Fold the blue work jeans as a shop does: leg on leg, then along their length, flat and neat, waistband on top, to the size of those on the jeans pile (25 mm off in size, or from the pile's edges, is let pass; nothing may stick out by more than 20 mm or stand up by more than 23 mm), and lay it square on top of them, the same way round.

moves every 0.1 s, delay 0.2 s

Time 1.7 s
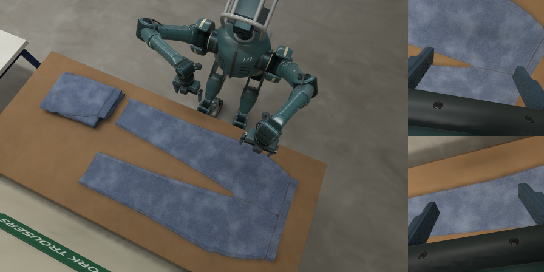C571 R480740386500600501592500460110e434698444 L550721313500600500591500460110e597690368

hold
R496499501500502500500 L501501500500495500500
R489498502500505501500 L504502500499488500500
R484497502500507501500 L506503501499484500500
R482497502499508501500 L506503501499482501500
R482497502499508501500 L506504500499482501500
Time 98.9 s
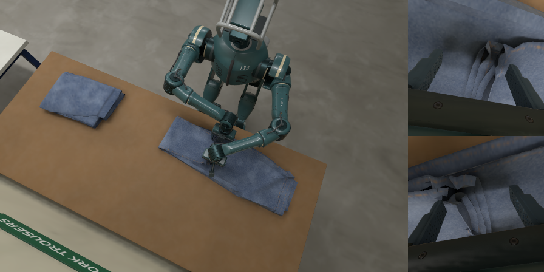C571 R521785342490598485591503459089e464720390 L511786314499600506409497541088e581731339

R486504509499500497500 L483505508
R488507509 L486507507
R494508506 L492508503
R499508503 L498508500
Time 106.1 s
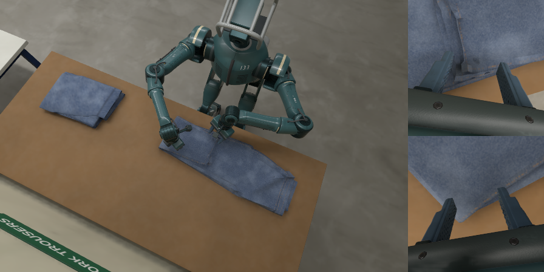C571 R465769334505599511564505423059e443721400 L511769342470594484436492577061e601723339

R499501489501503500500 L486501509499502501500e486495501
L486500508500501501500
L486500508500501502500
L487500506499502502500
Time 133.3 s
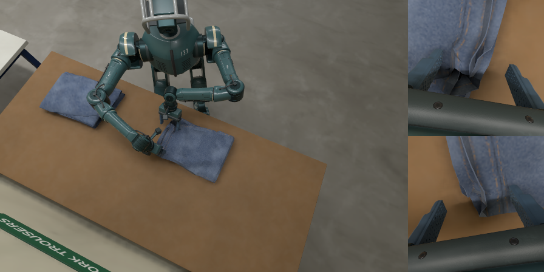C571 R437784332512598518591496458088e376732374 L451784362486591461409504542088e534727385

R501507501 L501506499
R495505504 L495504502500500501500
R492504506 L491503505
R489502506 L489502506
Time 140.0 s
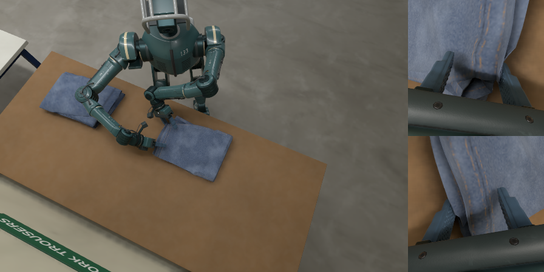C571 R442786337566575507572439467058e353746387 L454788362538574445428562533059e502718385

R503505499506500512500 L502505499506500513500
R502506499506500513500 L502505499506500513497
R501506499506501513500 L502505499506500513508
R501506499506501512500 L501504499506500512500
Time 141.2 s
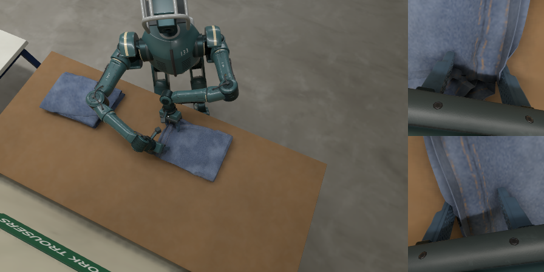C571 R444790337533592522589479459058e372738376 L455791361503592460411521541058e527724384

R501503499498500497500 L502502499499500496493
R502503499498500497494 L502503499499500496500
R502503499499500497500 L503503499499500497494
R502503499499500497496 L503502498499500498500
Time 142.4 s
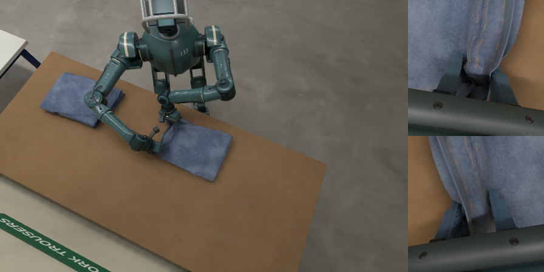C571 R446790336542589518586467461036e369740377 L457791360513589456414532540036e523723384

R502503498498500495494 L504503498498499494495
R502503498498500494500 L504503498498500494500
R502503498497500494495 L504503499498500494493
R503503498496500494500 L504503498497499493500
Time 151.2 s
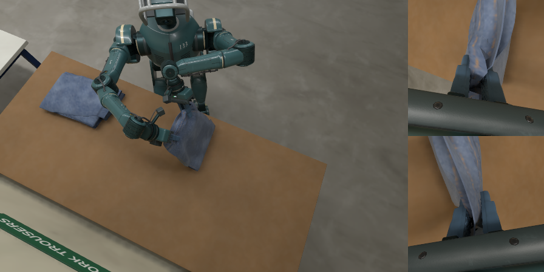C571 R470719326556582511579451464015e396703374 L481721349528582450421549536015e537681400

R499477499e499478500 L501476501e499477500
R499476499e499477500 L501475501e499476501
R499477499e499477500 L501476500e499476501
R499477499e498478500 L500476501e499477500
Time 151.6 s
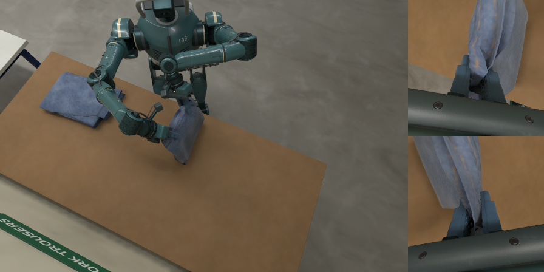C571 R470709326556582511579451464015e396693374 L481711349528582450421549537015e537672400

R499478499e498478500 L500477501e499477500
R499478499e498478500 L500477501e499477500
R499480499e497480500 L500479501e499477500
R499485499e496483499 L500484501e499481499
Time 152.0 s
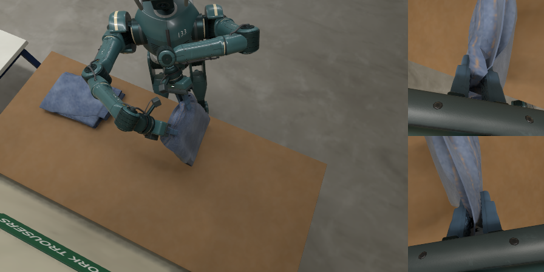C571 R470700326556582511579451464015e396684374 L481702349528582450421549537015e537662400

R498492499 L500492501e499489500
hold
hold
hold
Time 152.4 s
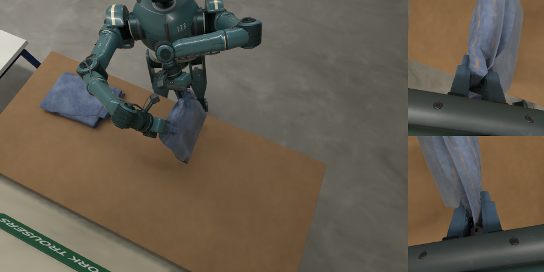C571 R470695326556582511579451464015e395677374 L481697349528582450421549537015e537655400

L501497501
R499498499499501499500 L501497501500500499500
R497497499499503498500 L502495501499502499500
R495496500499504498500 L502493502499504498500
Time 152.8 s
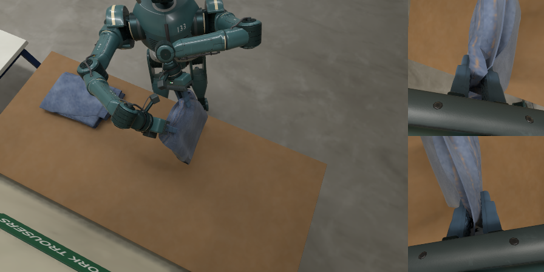C571 R470695326556582511579451464015e395677374 L481697349528582450421549537015e537655400

R494496500499505498500 L502494502499505498500
R494498500499506498500 L502496501499504498500
R494499500499506498500 L502498500499505498500
R493499500499506499500 L501498501499505498500
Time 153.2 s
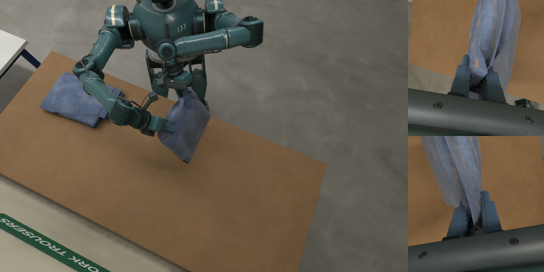C571 R469694326558581508576449460015e391677374 L481695349526581447424551541015e539655400

R494499500499507499500 L502498501499506498500
R494499501499507499500 L502498501499506498500
R493499501499508499500 L502498500499506498500
R492499500499508498500 L501498500499506498500
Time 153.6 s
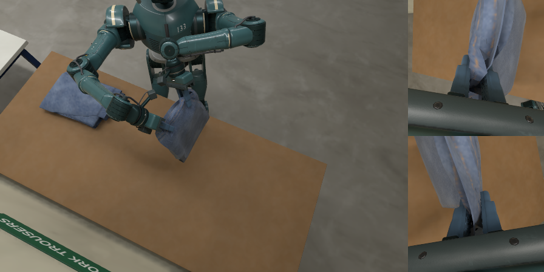C571 R468694327560580502572447454015e385678375 L482695349523580444429553546015e541655401

R492499501499508498500 L501498500499507498500
R492499501499509499500 L502498500499508498500
R492499501499510499500 L502498499499508498500
R492499502498510498500 L502498499499509498500
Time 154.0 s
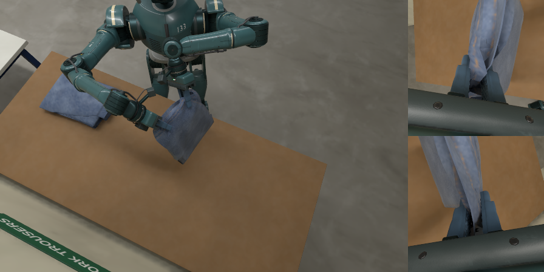C571 R466694328561579495566446448014e379678376 L482695349518579441434554553015e544656402

R491499503498510498500 L501498499499509498500
R490498503499511498500 L501498498498510498500
R491498503499512498500 L502499498498511498500
R491498503498512499500 L501499497498511498500
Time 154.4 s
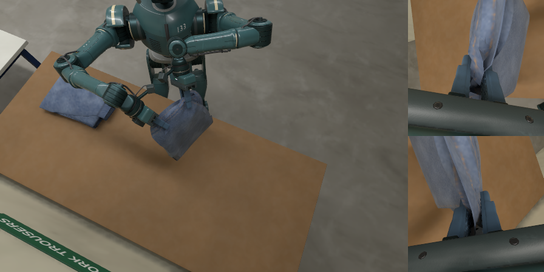C571 R463694330561578485557443440014e373677379 L482695348512578438443556560014e547658403

R490499504498512499500 L501499497499511498500
R489499504498513498500e484492511 L500498496499512498500
R490498504498514498500 L500498496498513498500
R490498505499514499500 L500498495498513498500
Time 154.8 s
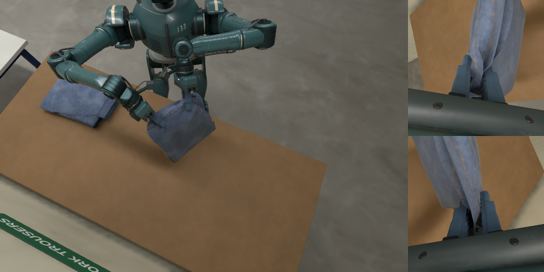C571 R460694332559576474546441433014e367676382 L482695346502577436454558568014e551660404

R490499506499514499500 L499499495498513498500
R490499506499514499500 L499498494498514499500
R490499506499515499500 L498499494498515499500
R490498506498515499500 L498498493498515499500
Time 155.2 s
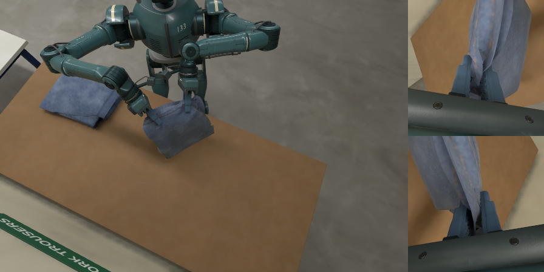C571 R457694334554575461531440427014e362673386 L481695344491575435469560574014e556663404

R490498506499516499500 L497498492499514499500
R490498506499516499500 L496498492499514499500
R491499506499515499500 L496499492499515499500
R492499506500515500500 L496499492499515499500
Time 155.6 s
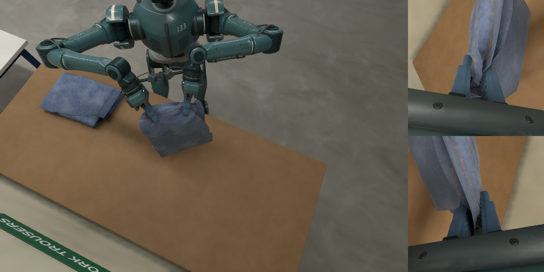C571 R453694336545574450514438423014e359669389 L479695341478575437485561578014e559668405

R492498506500515500500e503487505 L495498491499515500500
R492498506500515499500e504487505 L494499491499515500500
R493499506500515499500 L493499491499515500500
R493499506500515500500 L493499491500514499500
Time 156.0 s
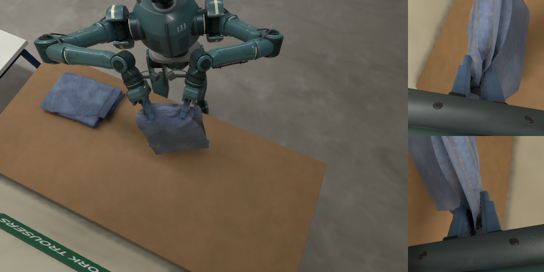C571 R450694338533574441498438422013e360665390 L477695338465574443501561579014e561672404

R494499505500514500500 L493498491500514499500
R494499505500513499500 L493498492500514499500
R495499505501513499500 L492499493500513500500
R495499505501513499500 L492499493500513500500
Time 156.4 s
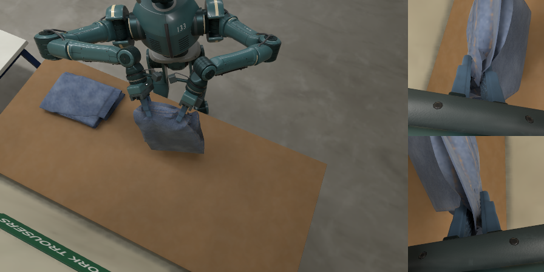C571 R448694340520574436482438423013e363661391 L474695334454575452518561577014e559675401

R496498504501512499500 L492499493500513499500
R496498503500512499500 L492499493500512499500
R496499503501511499500 L492498494500511499500
R496499503501511499500 L493498494501511499500
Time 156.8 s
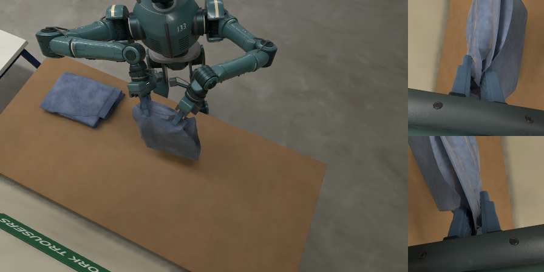C571 R446694342509575434468440427013e366658391 L470695331447575462532560573013e556678397

R496498504500510499500 L492498494500510500500
R497498503500510499500e508492502 L492499495500509500500
R497499503500509499500 L493499495500509499500
R498499502500509499500 L493498496500509499500
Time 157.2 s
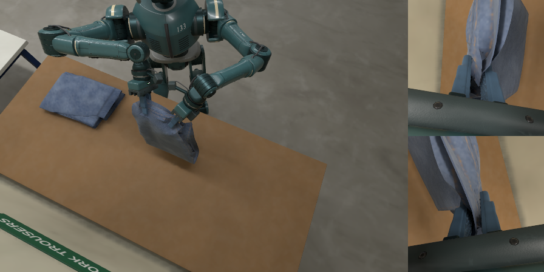C571 R444694343500576435457441432013e370656391 L467695329442576471543559569013e550680393

R498499502500508499500 L493498496500508499500
R498498501501507499500 L494499497500508499500
R498498502501507499500 L494499497500507499500
R498499501500507499500 L494499497500507500500
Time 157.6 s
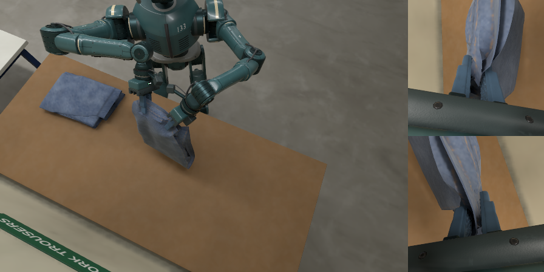C571 R443694343492576436448442437013e373654391 L464695326440577479551558564013e545680390

R498499501500506499500 L494499497500507500500
R499499501500506499500 L495499497500506499500
R499499501500506499500 L495499497500505499500
R499499501500506500500 L495498498500505500500
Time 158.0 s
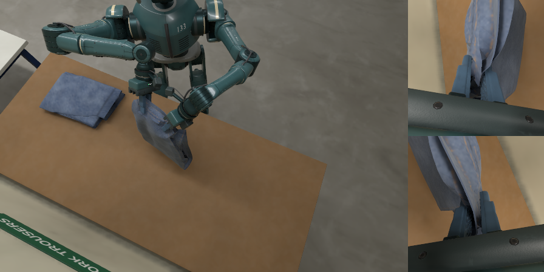C571 R442694343487577438442444441013e375653391 L462695325439578485558557559013e539681388

R498499501500505500500 L495499498500506500500
R499499501500505499500 L495499498500506499500
R499499501
hold
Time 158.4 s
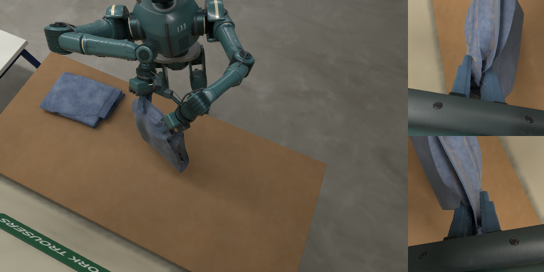C571 R442694344483578439437444446013e377652390 L460695324438578491562556554013e534680387

hold
hold
L500499500
hold
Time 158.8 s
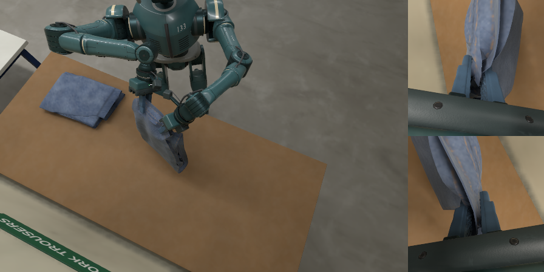C571 R441694344482578440436444447013e377652390 L459695323439578492564555554013e532680386

hold
R500498501
hold
hold
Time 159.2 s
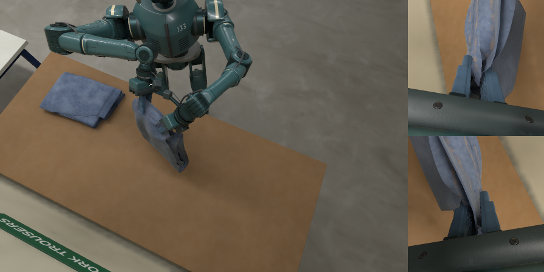C571 R441694344482578440436444447013e377652390 L459695323439578492564555554013e531680386

hold
hold
hold
hold
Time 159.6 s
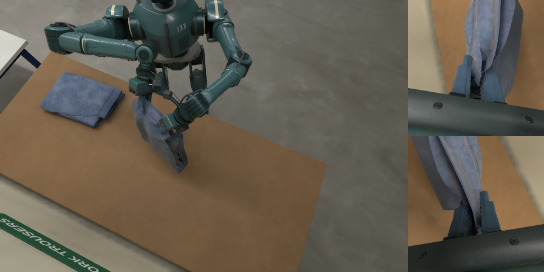C571 R441694344482578440436444447013e377652390 L459695323439578492564555554013e531680386

hold
hold
hold
hold
hold
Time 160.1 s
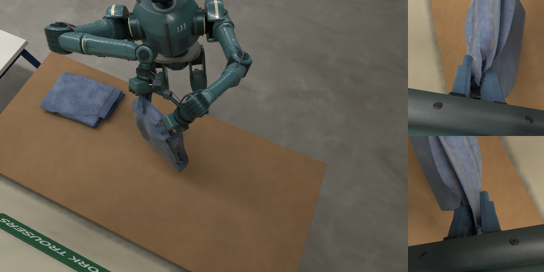C571 R441694344482578440436444447013e377652390 L459695323439578492564555554013e531680386

hold
hold
hold
hold
hold
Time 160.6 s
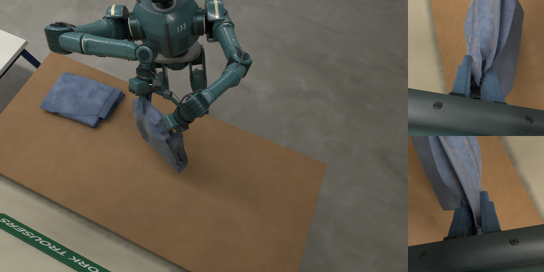C571 R441694344482578440436444447013e377652390 L459695323439578492564555554013e531680386

hold
hold
hold
hold
hold
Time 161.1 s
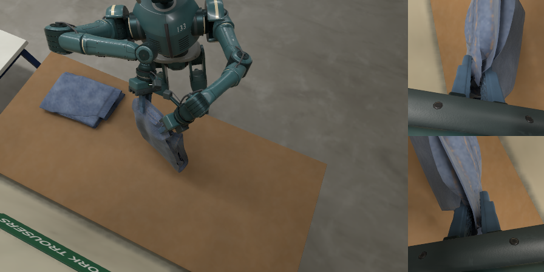C571 R441694344482578440436444447013e377652390 L459695323439578492564555554013e531680386

hold
hold
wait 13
B498496500
B495491500
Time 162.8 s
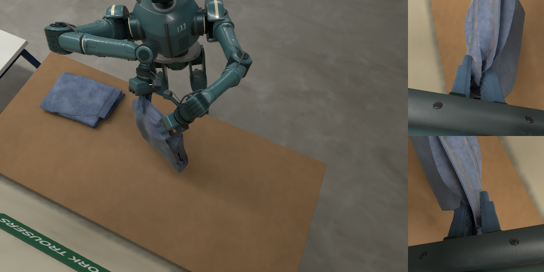C571 R441694344482578440436444447013e377652390 L459695323439578492564555554013e531680386

B491484500
B488479500
B485474500
B483471500
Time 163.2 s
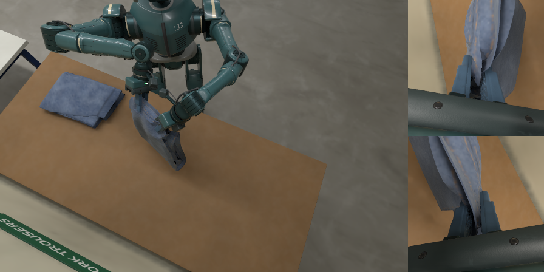C571 R437694346482578440436444447013e374652392 L454695325438578492564556554013e528680388

B481467499
B480465499
B479463500
B479463500
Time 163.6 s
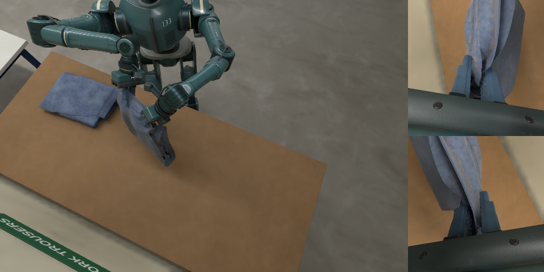C571 R423694352482578440436444447013e361652398 L441695331438578492564556554013e515680393

B479463500
B480465499
B481468499
B483472500
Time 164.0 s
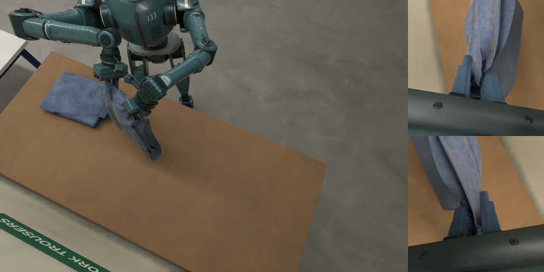C571 R406694359482578440436444447013e344652405 L424695339439578492564555554013e499680401

B486475500
B489480500
R500499500 B492486500
B495492500
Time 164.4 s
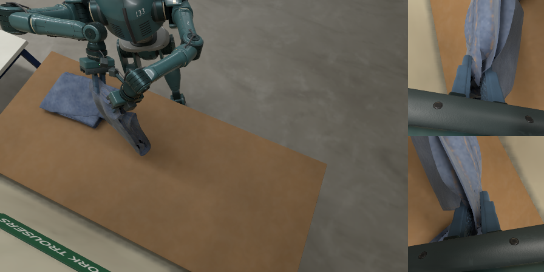C571 R394694365482578440436444447013e331652411 L412695344439578492564555553013e486680406

B498497499
B500500494
B500500486
B500500476
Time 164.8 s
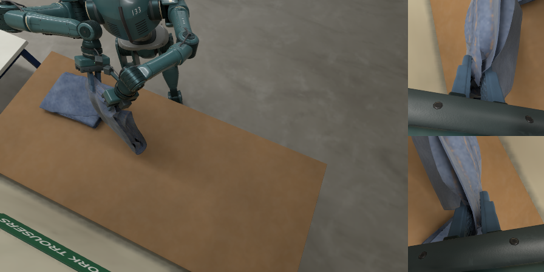C571 R391694366482578440436444447013e327652413 L408695346439578492564555553013e481680408

B500500467
B500500458
B500499450
B500499443
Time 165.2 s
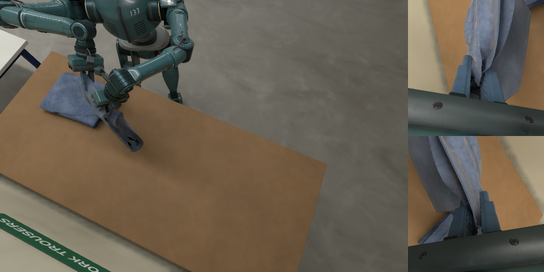C571 R381694368477578442432444452013e322652418 L397695346438578497568555548013e476680404

B500500436
B500500430
B500500425
B500500421
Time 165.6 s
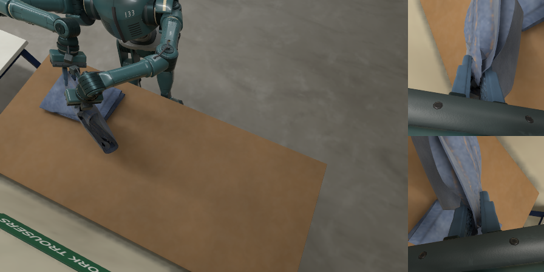C571 R361694374468578446425445465013e312652433 L373695350439579508575555536013e461680393

B500500418
B500500417
B500500416
B500500416
